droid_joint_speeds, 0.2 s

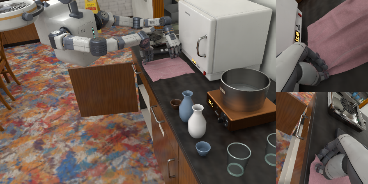R joints 88 -1 -96 69 120 -60 -56, 381 159 816, 2 -1 -100, -44 90 -2, 7, tips 15 36 125, 21 60 126, 4 55 125, -12 55 122, -28 57 109. L joints 45 60 -34 88 80 -69 -19, 501 292 815, -1 -1 -100, -84 55 1, 3, tips 15 -37 125, 21 -54 125, 4 -55 125, -12 -55 122, -28 -57 109. Torso joints 449. Camera 1138 -977 1494, -50 67 -55, 84 54 -10

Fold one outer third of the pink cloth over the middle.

[0.00, 0.00, 0.00, 0.00, 0.00, 0.00, 0.00, 1.00, 0.000, 0.014, 0.000, 0.000, -0.018, -0.001, 0.000, -0.014, 0.001, 0.000, -0.015, 0.000, 0.000, -0.015, 0.000, 0.00, 0.00, 0.00, 0.00, 0.00, 0.00, 0.00, 1.00, 0.000, -0.015, 0.001, 0.000, 0.013, 0.000, 0.000, 0.012, 0.001, 0.000, 0.015, 0.000, 0.000, 0.015, 0.000, 0.000]
